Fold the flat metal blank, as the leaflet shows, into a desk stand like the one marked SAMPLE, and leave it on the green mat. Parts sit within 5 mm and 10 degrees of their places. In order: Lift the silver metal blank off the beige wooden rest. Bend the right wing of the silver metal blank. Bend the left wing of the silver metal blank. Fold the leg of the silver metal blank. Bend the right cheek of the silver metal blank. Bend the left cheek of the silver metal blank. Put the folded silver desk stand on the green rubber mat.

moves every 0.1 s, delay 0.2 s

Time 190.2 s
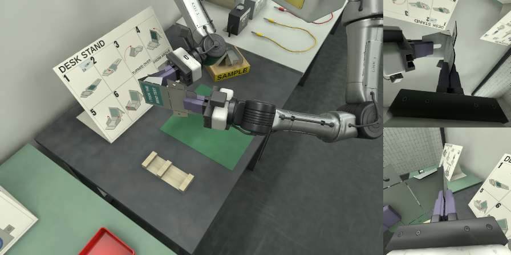C555 R475631375418509443442497582001e483583466 L493631358404502528473508404001e616651358

R500501501498494497500 L501499506499508497500
R503500502496488494500 L506496505498514495500
R505500503495485493500 L508495504498518493500
R507500503493484493500 L508494504497519493500
R507500503492484494500 L508494505497519493500
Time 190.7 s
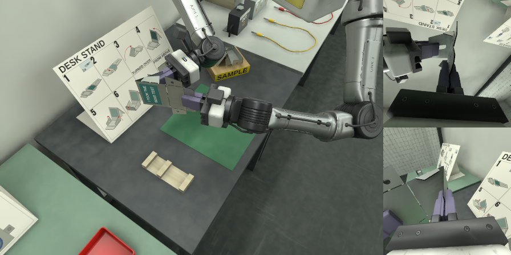C555 R474632376420510441440500580001e483585466 L493631361407505535465508407001e614652358

R507501503491484494500 L507495507497518493500
R508500503490484495500 L506495507497518493500
R507500503489484497500e488505517 L504495508496519494500
R507499503489485498500 L503495508496518494500
R507499503489486499500 L503496508496516495500
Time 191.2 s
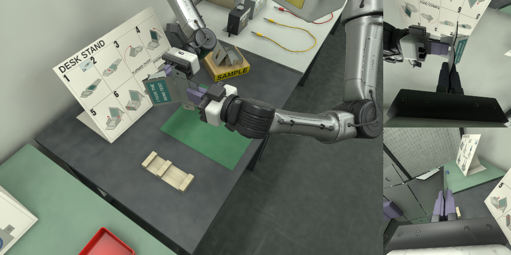C555 R478633378442507419421520558001e474586478 L498627364425519564436507423001e608644353

R506499502491488500500 L502497506497513496500
R505499501494492500500 L501499504498508497500
hold
hold
hold
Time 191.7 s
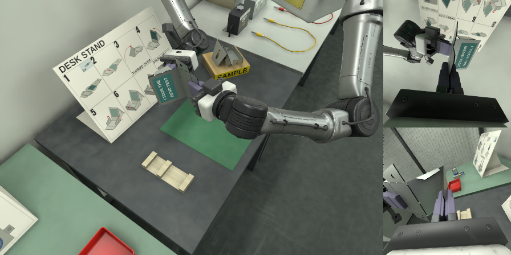C555 R480632379455497411414528543001e471590482 L499625366440527575424507436001e602640351

R501499497499496501500
R500498494498493502500 L498502501500500500514
L498502501500500500512
hold
R502499498
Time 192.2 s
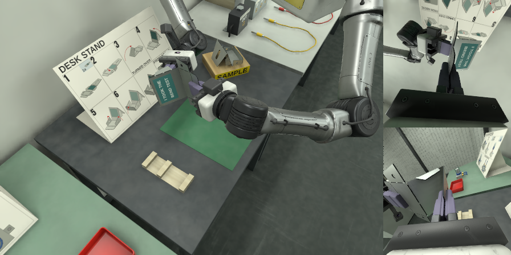C555 R480632378459495409412527538001e471590483 L499625366439526575424507436001e602640351

hold
hold
L500500499
L503499497499497500500
L506498496499495500500
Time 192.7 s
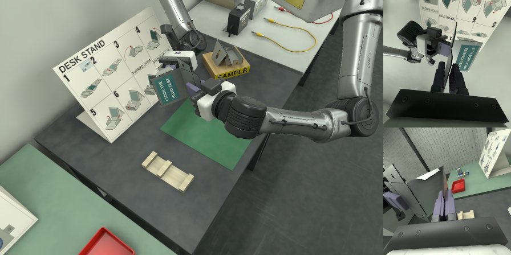C555 R480632377460495408411527537001e471590483 L499626367440526575423507436013e602640351

L507498495498493501500
L507498495498494501500
L504499497499496501500
hold
hold
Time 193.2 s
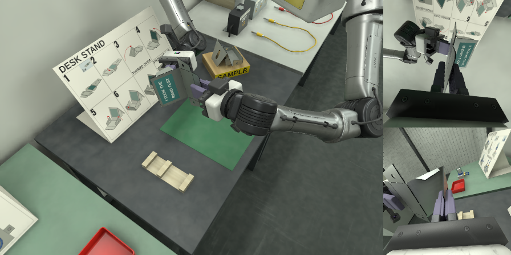C555 R480632377460495408411527537001e471590483 L502625364433528569430505429013e607640350

L500500500500500500487
hold
hold
hold
hold
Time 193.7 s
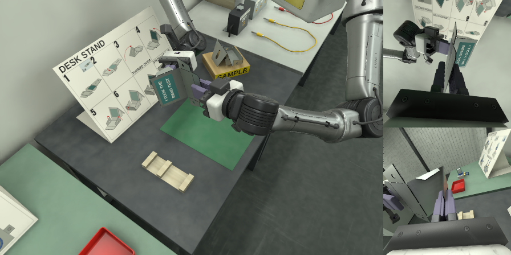C555 R480632377460495408411527537001e471590483 L502625365432527568430505429012e608640350

hold
R499500500500500500518
hold
hold
hold
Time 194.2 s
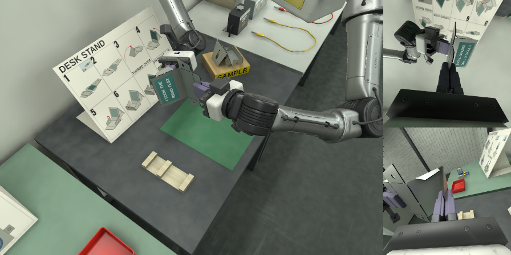C555 R480632377461495408411527536001e471590483 L502625365433527569430505429001e608640350

hold
R501500500
L500499500
hold
hold
hold
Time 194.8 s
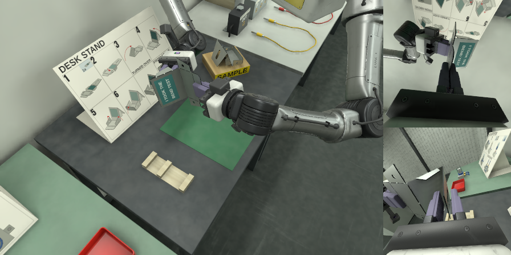C555 R480632377461495408411527537019e471590483 L502625365432528568430505429001e608640350

R506498513500502498500 L500500500499501501500
R512495526500505496500 L500501500499501503500
R513490532500509492500e494492512 L500502503497501506500
R510486528499511489500e496491509 L501503505495501509500
R508483521498512486500 L501501504493500511500
R506484516498512485500 L501502504493499511500
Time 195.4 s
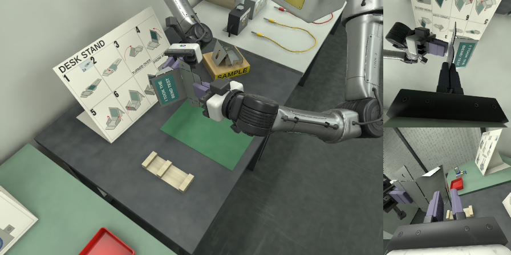C555 R484630386454498411415532543019e469589487 L502625365432526569429500430001e608641351

R505483513498511484500 L501502505492498511500
R505485511497510484500 L501502505492498511500
R506486510497509483500 L501502505492498511500
R507488509497508483500 L501501505491498511500
R508490508496506483500 L502501505491498510500
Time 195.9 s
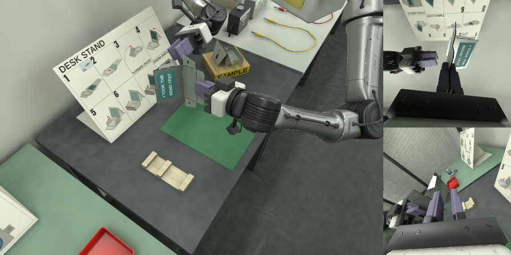C555 R487622394439509421436553556019e468587489 L502626367426522564432478430001e611645353

R508492507496506483500 L502502506491497510500
R509493507496505482500 L501502505490497510500
R510495506495503482500e498505504 L501502506490497509500
R510497505495502482500 L501501506490496509500e509503504
R510497503495501482500 L501502506490495509500
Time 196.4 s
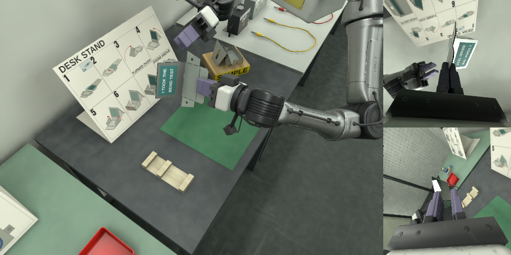C555 R492617399436526428466574557019e467590491 L503627370419518556443452433001e616650356

R510498502495500482500 L502501505490496509500
R510501501496499482500 L501503506490496509500
R511500501496498482500 L501501506490496508500
R511500500496497481500 L501501506490496508500
R511502498496496482500 L501501505490496508500
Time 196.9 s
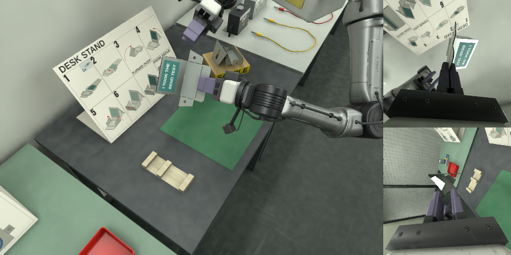C555 R496616400444537426490585551019e466593493 L504628373413514548455435439001e620652358

R510504496496495482500 L500502506490495507500
R509508492496495482500 L500501506490495507500
R507511488497494483500 L501501505490496506500
R503513482498495487500 L501501504492497505500
R499513480499497492500 L500501503495498503500
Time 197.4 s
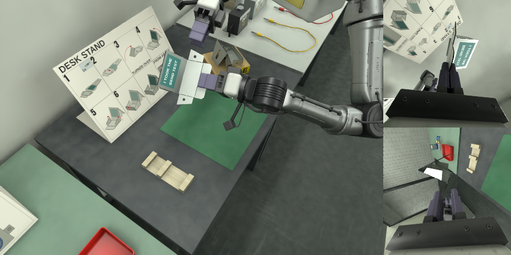C555 R502618398466548419517588545019e465603497 L504629376408510537471418451001e623654361

R498511482499498496500 L499500502498499502500
R498507488 L500500500499499501500
R498504494
L500500500
hold
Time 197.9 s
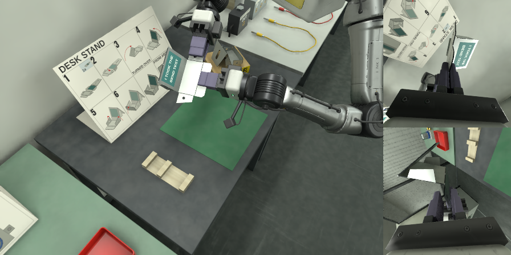C555 R502623390475550417525586544019e466607495 L504629377406509534475414455001e624655361

hold
R500499500500500500481
hold
hold
hold
hold
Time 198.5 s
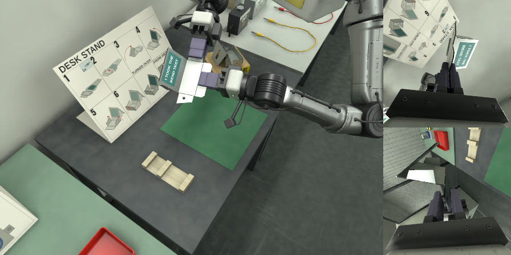C555 R502623390475550417524586544009e466607495 L504629377406509534475414456001e624655361

hold
R500501500502500499500 L500500500497501501500
R500503501506500497500 L500500500492501503500
R501504502509499496500 L500500500487502505500
R501506502512499495500 L500500501483502506500
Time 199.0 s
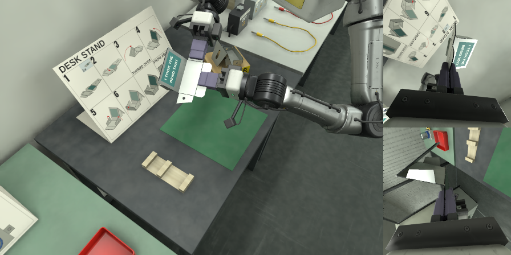C555 R502624390475551418525586545001e466607494 L504629377406509534476413456001e624655361

R502507502514498495500 L501500501481502507500
R501507502515498495500 L501499501480502508500
R501507501515499495500 L500499501481503508500
R501508500515499494500 L500500500481503507500
R501508499514499494500 L500500500480503507500
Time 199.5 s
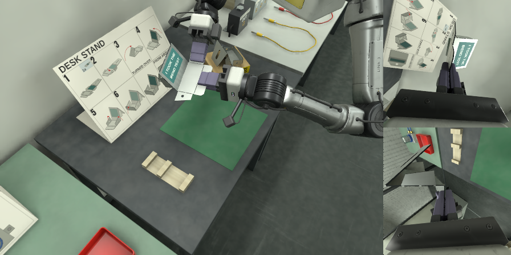C555 R503627391481568430529572562001e467601492 L504629377406509533484403482001e624654360

R501508499514498494500 L501499500480502507500
R500508499514498495500 L500499501481502507500
R500508498515498495500 L500500501481503507500
R500508498514499495500 L500500500482503507500
R500507497512499496500 L501499500484502506500
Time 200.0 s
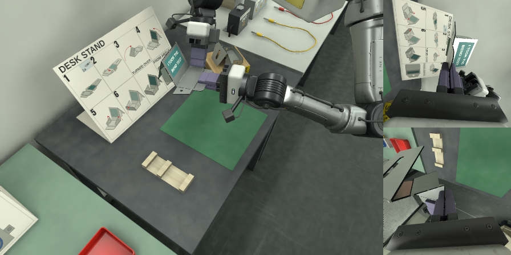C555 R503631391491586450534549580001e470597485 L504629377406509533497402519001e625652358

R500504498508499497518 L500499500488502504500
R499502499 L500499501
R499501500502500500500
hold
L500500500
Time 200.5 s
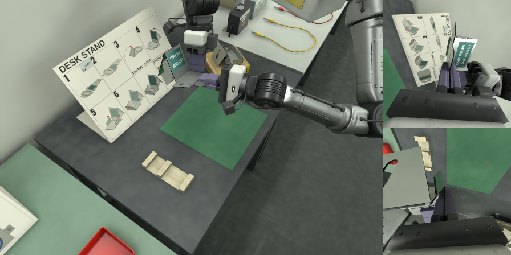C555 R503634390496593463536535586006e472597481 L504629377406510534504408538001e625650358

hold
hold
hold
R500485503 L500499500498500502500
R499470505e498479504 L500499500495500503500
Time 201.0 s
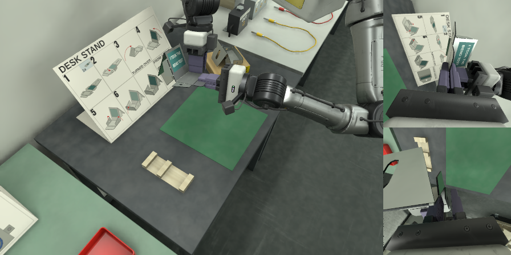C555 R503634390496593464535535587019e472596481 L504630377407510534504408538001e625650358

R497464501502499499500 L500500500490501504500
R495469495504499499500 L500500500485502506500
R495475490504499498500 L500499499482502507500
R494480488504500498500 L500499500481502507500
R494484489504500498500 L500500501481502507500
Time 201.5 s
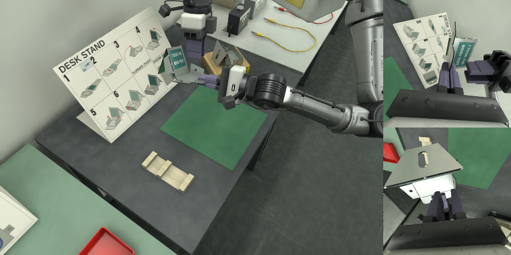C555 R501620390497594467535532588019e472588481 L504629377407509535512416553001e625650357

R495484491504500499500 L500500500481502507500
R496486493504500499500 L500500499481501507500
R497487494504499499500 L500500500482501507500
R497489495505499499500 L500500501482502507500
R498491496505500498500 L500500500482502507500
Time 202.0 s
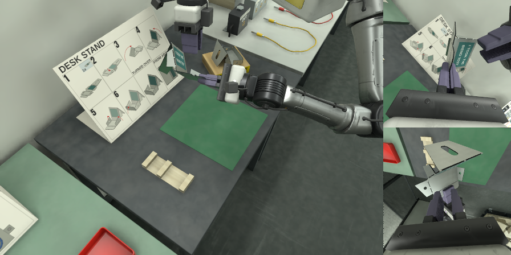C555 R499612385500597474535524590019e476583475 L504629377406509534522441577001e626648356

R498492497505500498500 L500500499482502507500
R498494497505500498500 L500499500482502507500
R499495496505499499500 L500499500481502507500
R499498496505499499500 L500500500481502507500
R499502496504499498500 L500500500482502507500
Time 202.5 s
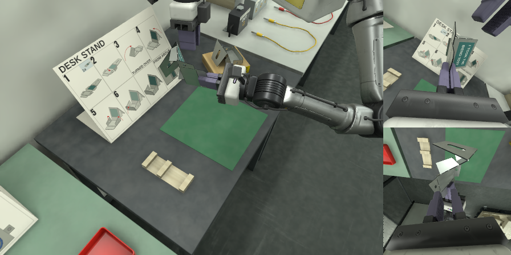C555 R498608383504598483535515592019e481580470 L504629377407509534531471591001e626647355

R499508497504500498500 L500500500483501507500
R500517497504500499500 L500499500486501506500
R501523496503500500500 L500500500490501504500
R501522497
R501515498 L500500500
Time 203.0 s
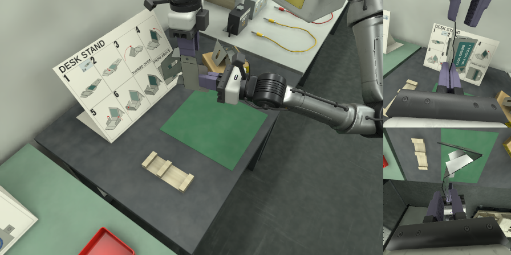C555 R497613381506599491535506594019e485582465 L504629377406509534535504594001e626645354

R500508499500500500500 L500500500500500500500
hold
hold
hold
R500499500500500500481
hold
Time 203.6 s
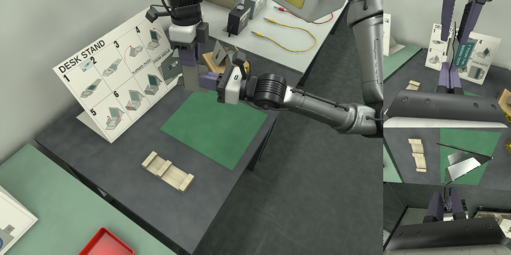C555 R498617380506599491535506594019e485585464 L504629377406509534535506594001e626645354

R500500500
hold
hold
hold
hold
hold
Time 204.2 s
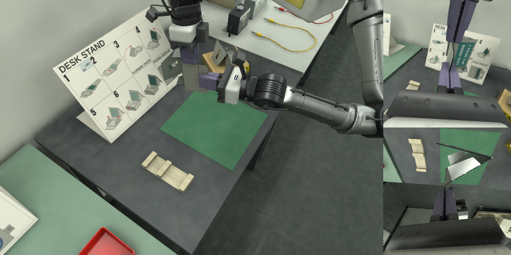C555 R498617380506599491535506594001e485585464 L504629377406509534535506594001e626645354

R500500499497500501500 L500499500502500499500
R499500497493500502500 L500499500507499498500
R498500496489501504500e489500513 L500499501512499496500
R498501495485501505500e486500516 L500500501515499495500
R498501494483502506500 L500500501516499495500
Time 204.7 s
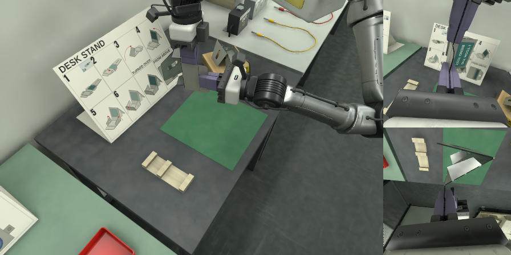C555 R497617380504599485535512593001e484585466 L504629377406509534534500594001e626645354

R498502493483502506500 L500500500517498494500
R498501493483501506500 L500499500517498494500
R497502493483501506500 L500499500517499494500
R497503494483501506500 L499499501517499495500
R498504494483502506500 L500500501517499495500
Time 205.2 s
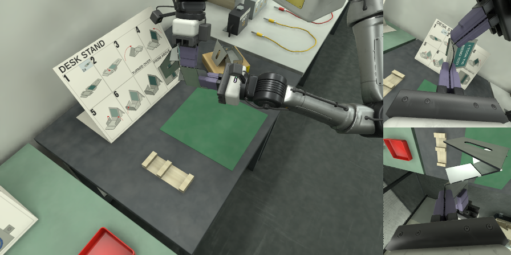C555 R496618377494591458535541584001e477586473 L504629377406509534530471591001e626646355

R498504494483502506500 L500500501517498494500
R498504494483501506500 L500499500517499494500
R498504495484501506500 L500499500516499495500
R499504495486501505500 L500500500514499496500
R500503497490500504518 L500500501510499497500
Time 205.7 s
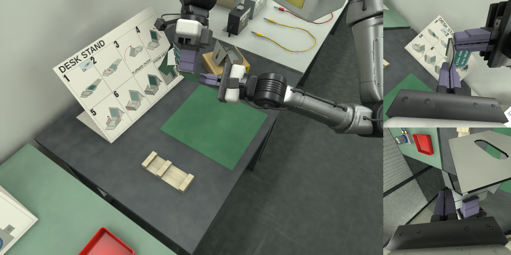C555 R495620373482572432531569565001e472593480 L504629377406509534522441577001e626648356

hold
hold
hold
hold
hold
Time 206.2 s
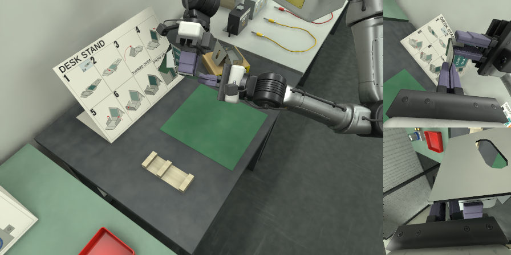C555 R495620373480565427529576559019e472596481 L504629377406509534520434572001e626649356

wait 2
R502490511
R505481522500501500540 L500501500501500499500
R505479523500501500540 L502509502502501494500
R505485518500500500540 L506518503503503488500
R504489512500500500537 L510524504504504484500
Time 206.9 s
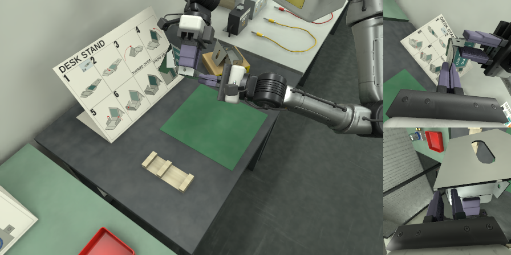C555 R496617377479565426529576558019e470594484 L504629377406509534520433572001e626648356

R503490510 L511526504505504482500
R502492509e498491505 L512527505505504482500
R502492510 L512528505505505482500
R503492509 L512528505505505482500
R503491509 L512528505505504482500
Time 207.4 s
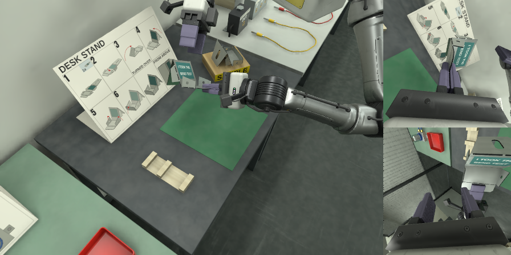C555 R498610384479564427529576558060e467589489 L509643380416533542503424565001e628645353

R502492509 L512530505505504481500
R502492510 L513531505505505481500
R503492509 L512531505505505482500
R503492509 L513532505505504482500
R503492509 L513535506505504482500
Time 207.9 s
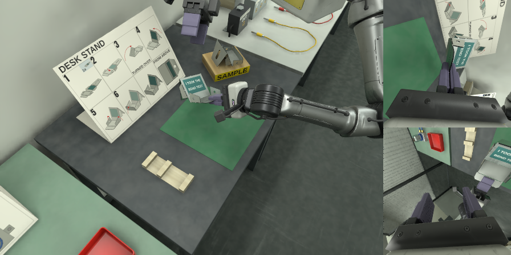C555 R500606389479565427529576558060e467587492 L515656382432553551484421560001e627643352

R502492509 L512537505505504483500
R501494507 L509534504504503486500
R501496504 L507528502502502490500
L505521499497501493500
L504516496492501493500
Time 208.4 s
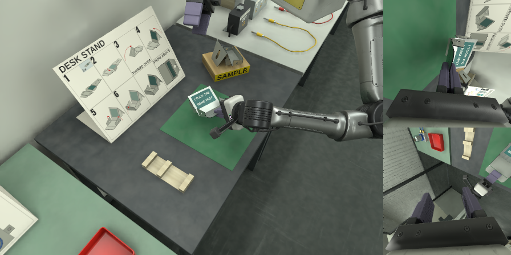C555 R501602393479565427529576558060e466585494 L521674385454565560465424555001e624646353

R500500500 L504513494488500491500
L504514494485500489500
L504515495483500488500
L504515495483500488500e485493496
L503515496483500488500
